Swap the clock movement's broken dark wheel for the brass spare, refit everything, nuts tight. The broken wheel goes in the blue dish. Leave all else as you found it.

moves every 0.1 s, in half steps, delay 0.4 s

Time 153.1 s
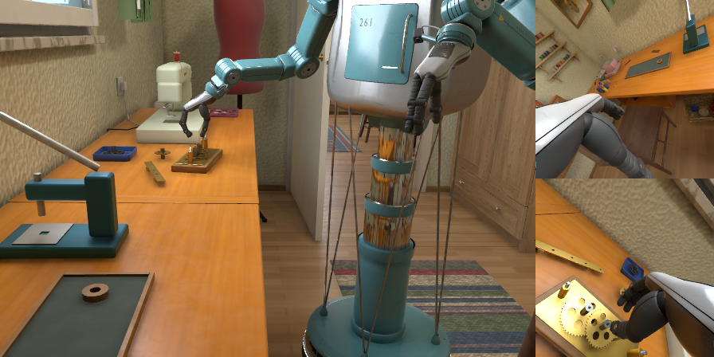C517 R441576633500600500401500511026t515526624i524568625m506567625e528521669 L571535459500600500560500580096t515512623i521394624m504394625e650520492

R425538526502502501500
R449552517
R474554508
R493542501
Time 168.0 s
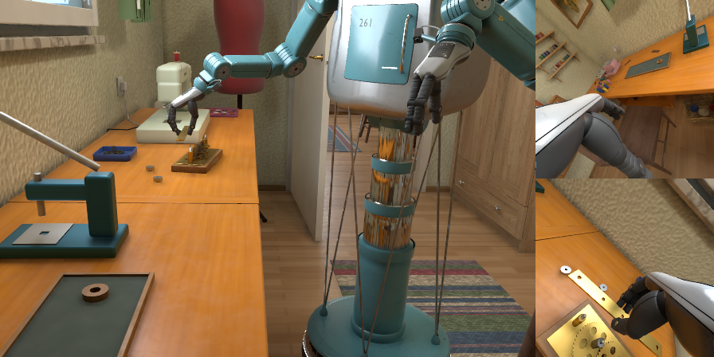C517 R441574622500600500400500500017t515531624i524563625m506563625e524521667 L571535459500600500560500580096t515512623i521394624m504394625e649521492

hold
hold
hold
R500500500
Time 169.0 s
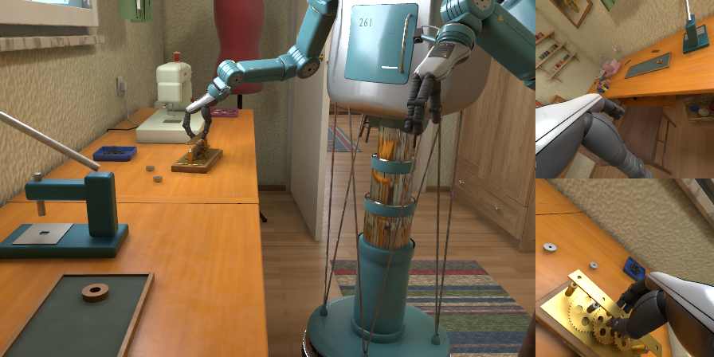C517 R447580630500600500401500512017t515531624i524563625m506563625e531522669 L571535459500600500560500580096t515512623i521394624m504394625e649520492

R500506500t500512496m500494498
R500508500
R500508500
R500506500
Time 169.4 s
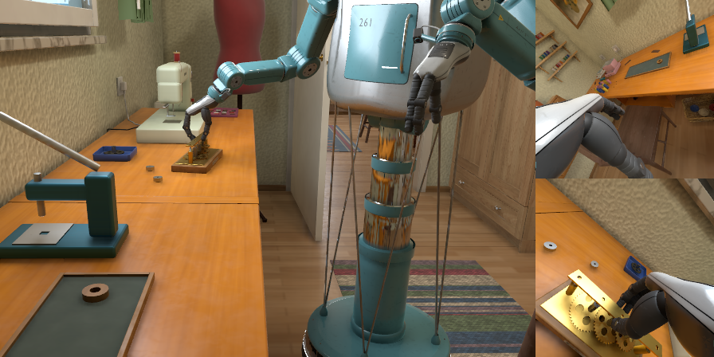C517 R447581630500600500401500512017t515531624i524563625m506563625e532522668 L571535459500600500560500580096t515512623i521394624m504394625e649520492

hold
hold
hold
R500504500
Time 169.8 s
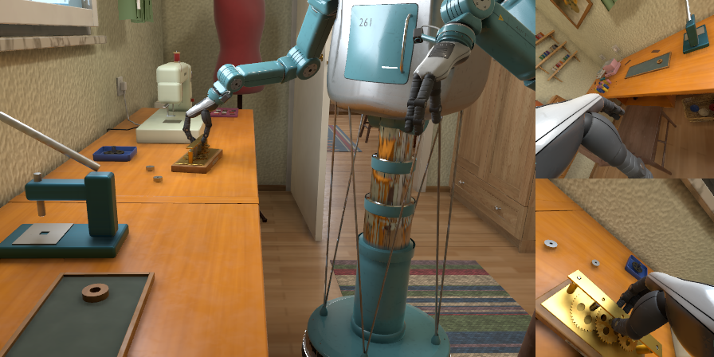C517 R447583630500600500401500512017t515530624i524563625m506563625e532523668 L571535459500600500560500580096t515512623i521394624m504394625e649520492

R500508500
R500510500
R500508500
hold
hold
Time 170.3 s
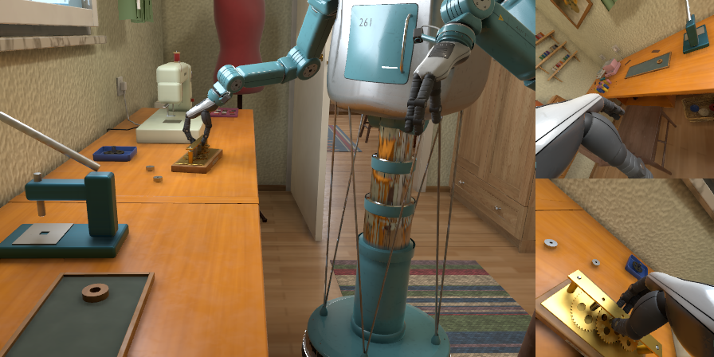C517 R447584630500600500401500512017t515530624i524563625m506563625e532523667 L571535459500600500560500580096t515512623i521394624m504394625e649520492

hold
R500502500t500506499i500497499m500497499
Rt500501500i500499500m500499500
Rt500499500i500501500m500501500
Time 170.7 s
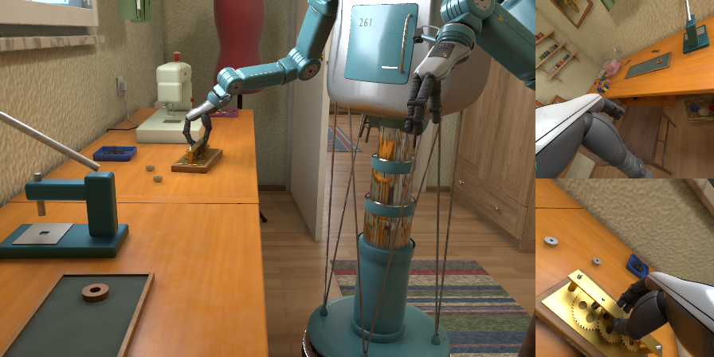C517 R447585630500600500401500512017t515530624i524563625m506563625e532523667 L571535459500600500560500580096t515512623i521394624m504394625e649520492

Rt500499500i500502500m500502500
Rt500498500i500503500m500503500
Rt500497500i500503500m500503500
Rt500492500i500508500m500508500
Rt500494500
hold
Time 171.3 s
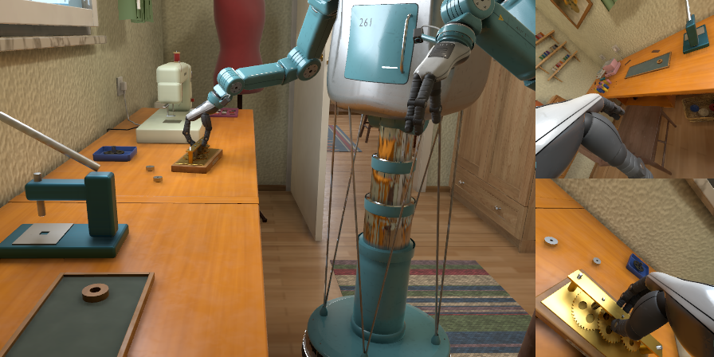C517 R447585630500600500401500512022t515528624i524565625m506565625e532523667 L571535459500600500560500580096t515512623i521394624m504394625e649520492

hold
hold
hold
hold
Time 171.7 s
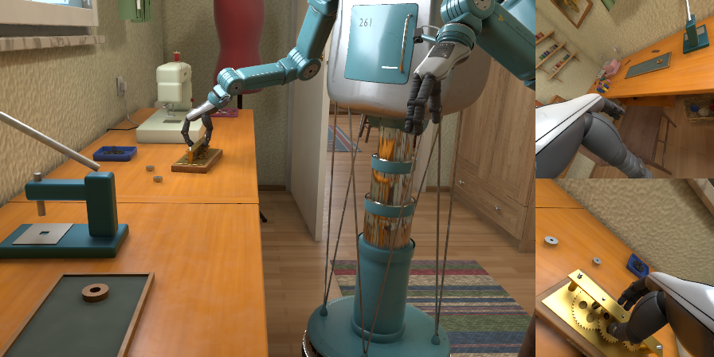C517 R447585630500600500401500512036t515522624i524572626m506573625e532523667 L571535459500600500560500580096t515512623i521394624m504394625e649520492

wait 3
R500484500
R500458500
R492444483500496500500t501499500i500501500m500501500
R481448454500488500500
R469464423500482500500
R461484406500478500500t500499500
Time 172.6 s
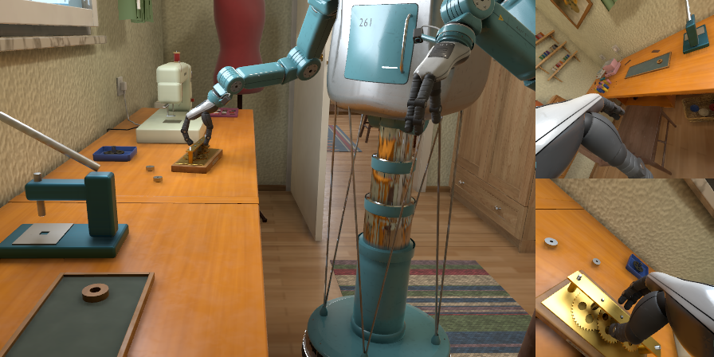C517 R447582630500600500401500512036t515522624i524573626m506573625e532522668 L571535459500600500560500580096t515512623i521394624m504394625e649520492

R460496399501476498500
R459500396500476500500
R459498396500476500500
R459500396500476500500
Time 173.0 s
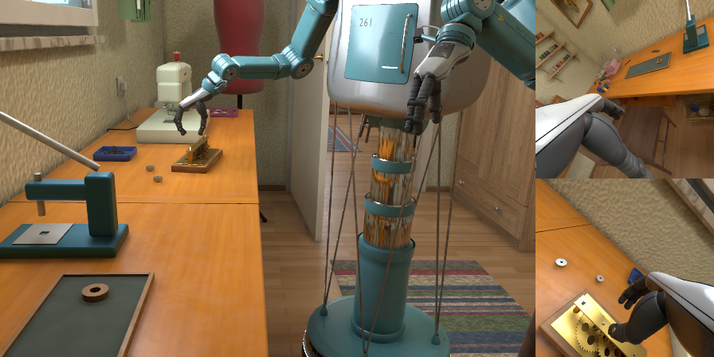C517 R441574617500600500400500500038t515521624i524574626m506574625e523523663 L571535459500600500560500580096t515512623i521394624m504394625e649520492

R458504398499474502500
R460512399497476501500
R468534415497480501500
R477566444500486500500
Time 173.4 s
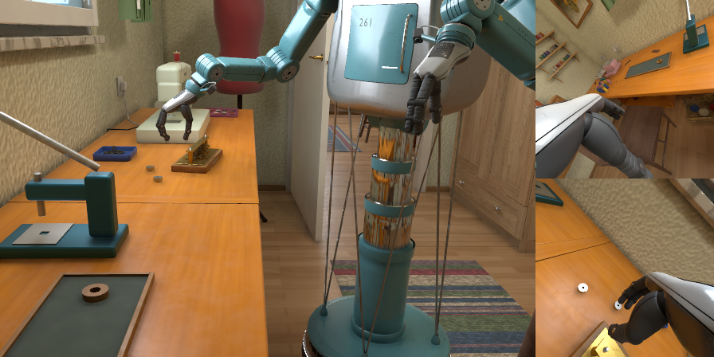C517 R433574595501600501401501483038t515520624i524574626m506574625e510524649 L571535459500600500560500580096t515512623i521394624m504394625e649520492

R490584474
R498576490499498502500
R503552499
R502524501
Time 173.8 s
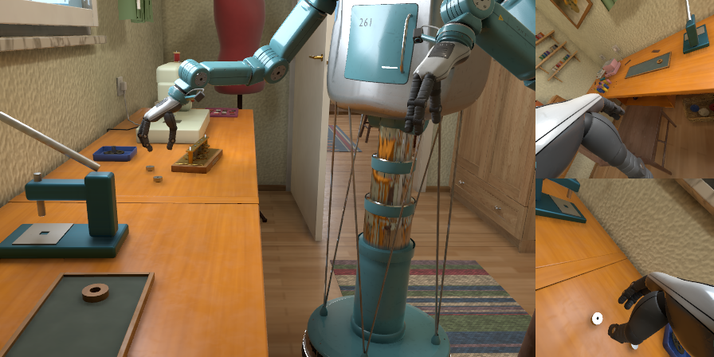C517 R426581578501600501405501469038t515520624i524574626m506574625e503523633 L571535459500600500560500580096t515512623i521394624m504394625e649520492

hold
hold
R498514504t500503500i500497500m500497500
R498526505t500504500i500498500m500498500
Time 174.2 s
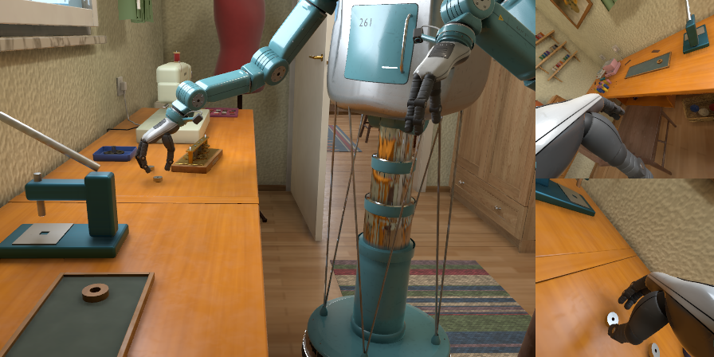C517 R425592577500600500405500468038t515520624i524574626m506574625e503524628 L571535459500600500560500580096t515512623i521394624m504394625e649520492

R498532504t500502500i500498500m500498500
R500526500t500503499i500498499m500498499
R501516498t500499500i500499500m500499500
Rt500499500
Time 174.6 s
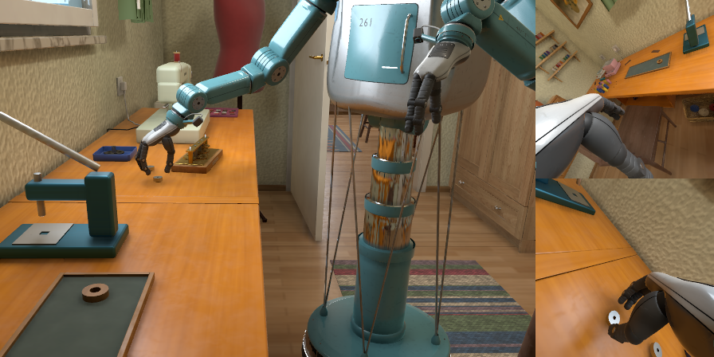C517 R425595577500600500405500468035t515522624i524572626m506572625e503524627 L571535459500600500560500580096t515512623i521394624m504394625e650520492

hold
Rt500502500i500498500m500497500
Rt500504500i500495500m500495500
Ri500495500m500495500
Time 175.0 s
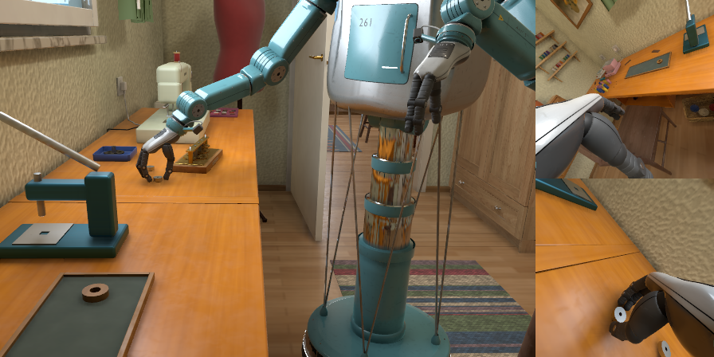C517 R425598577500600500405500468033t515523624i524571625m506571625e503524625 L571535459500600500560500580096t515512623i521394624m504394625e649520492

Rt500504500i500495500m500495500
Rt500503500i500495500m500495500
Rt500504500i500495500m500495500
Rt500499500i500499500m500497500
Rt500504499i499498499m500498499
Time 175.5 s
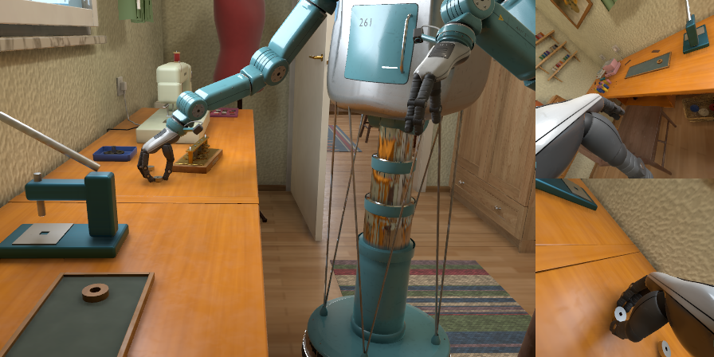C517 R425598577500600500405500468024t515527624i524566625m506565625e503524625 L571535459500600500560500580096t515512623i521394624m504394625e649520492

Rt500510498i499496499m500497498
Rt501514496i499494498m500495497
hold
Rt501513497i499492498m500493498
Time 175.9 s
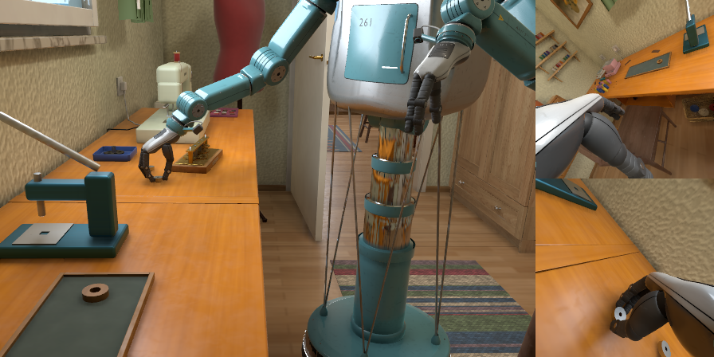C517 R425598577500600500405500468021t515527624i524563626m506562626e503524625 L571535459500600500560500580096t515512623i521394624m504394625e649520492

hold
hold
Ri499493498
hold
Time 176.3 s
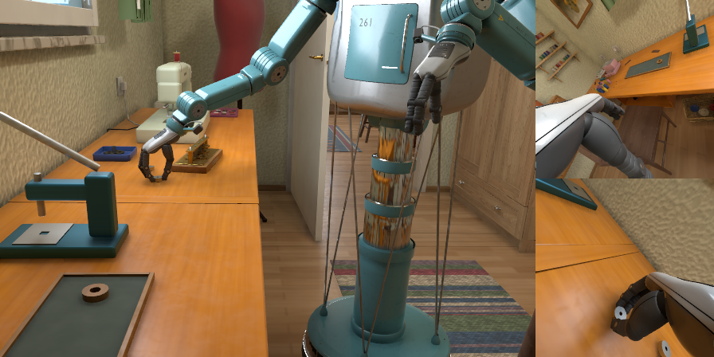C517 R425599577500600500405500468018t516529624i524563625m506562625e503524625 L571535459500600500560500580096t515512623i521394624m504394625e649520492

R500492500
R500476500
R499452502
R500426500
R502410505500492500500e490488552
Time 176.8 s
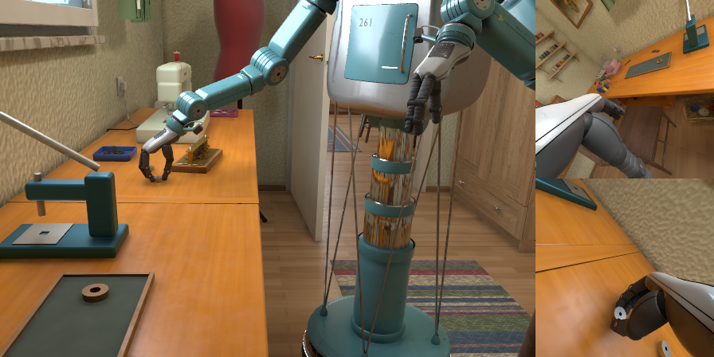C517 R425598577500600500405500468018t516529624i524562626m507562626e503524625 L571535459500600500560500580096t515512623i521394624m504394625e649520492

R507402514500478500500
R516422527501458498500
R525458537499436497500
R530488546499422497500
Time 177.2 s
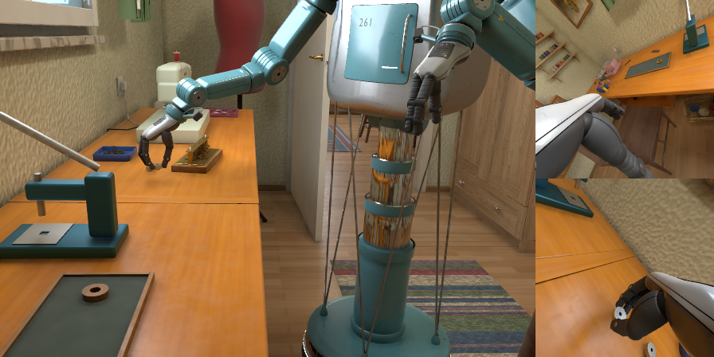C517 R425584577499600500406499467018t516529624i524562626m507562626e503523633 L571535459500600500560500580096t515512623i521394624m504394625e649520492

R531498549500416500500
R530500551500416500500
R530500551498416499500
R528500550499416497500
